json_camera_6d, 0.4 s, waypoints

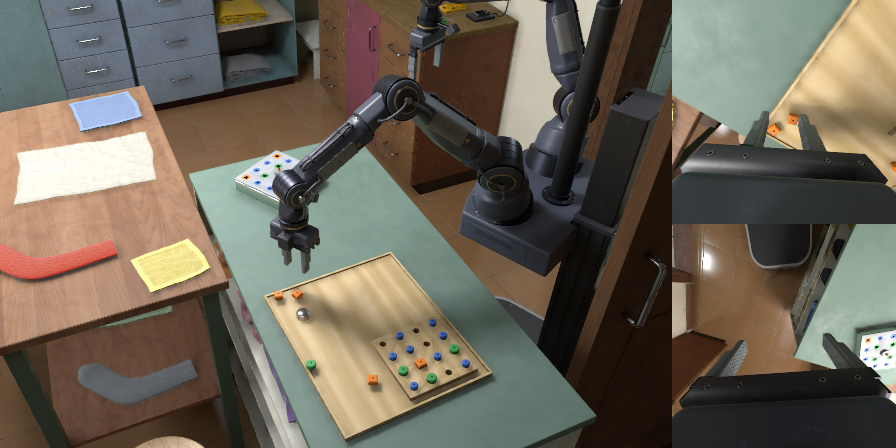R 259 -450 1877, 1 77 64, -67 47 -57, 110. L -95 95 1561, 1 77 64, 83 35 -43, 42. Base. Camera 1157, -1 -77 -64
{"right": {"position": [0.259, -0.450, 1.877], "rotation": [0.739, 0.424, -0.524, -0.674, 0.474, -0.567], "gripper": 0.110}, "left": {"position": [-0.095, 0.095, 1.561], "rotation": [0.554, -0.536, 0.637, 0.833, 0.347, -0.432], "gripper": 0.042}, "base": [0.000, 0.000, 0.000]}

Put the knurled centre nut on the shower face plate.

{"right": {"position": [0.259, -0.450, 1.877], "rotation": [0.739, 0.425, -0.523, -0.674, 0.473, -0.567], "gripper": 0.110}, "left": {"position": [-0.080, 0.164, 1.508], "rotation": [0.519, -0.546, 0.658, 0.855, 0.329, -0.401], "gripper": 0.042}, "base": [0.000, 0.000, 0.000]}
